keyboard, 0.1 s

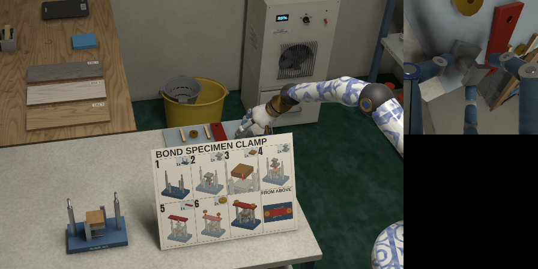R 180 1307 1585, -52 82 23, -76 -57 31, 53, tips 0 -34 147, 30 17 147, -30 17 147. Base. Camera 1362, 1 64 77, 100 -2 0

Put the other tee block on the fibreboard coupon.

> x11 thumb 0 2 0 index -1 -1 0 middle 1 -1 0
